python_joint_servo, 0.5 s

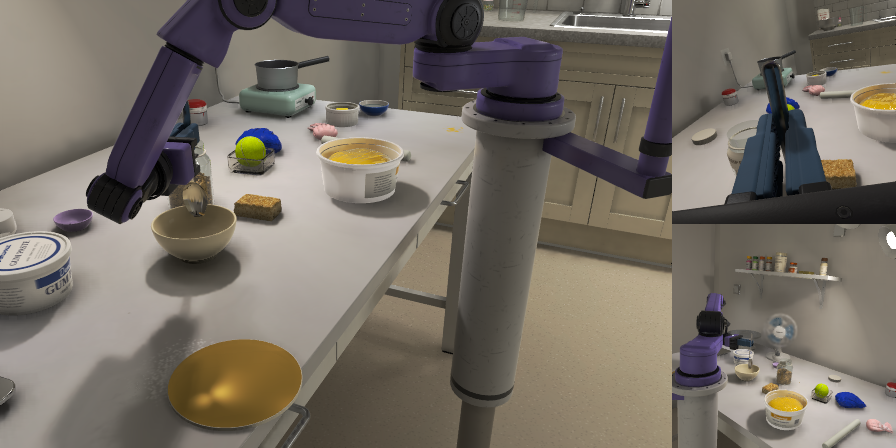R joints 3 -10 77 71 -58 111 -27, 479 -133 197, -50 -87 4, -87 50 0, 10. Camera 573 744 462, -32 -84 -43, -94 35 0
arm.servo_j([0.045, -0.177, 1.342, 1.233, -1.017, 1.941, -0.476])
arm.gripper.move(0.010)

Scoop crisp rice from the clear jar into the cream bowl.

arm.servo_j([0.054, -0.181, 1.282, 1.292, -1.011, 1.914, -0.477])
arm.gripper.move(0.000)
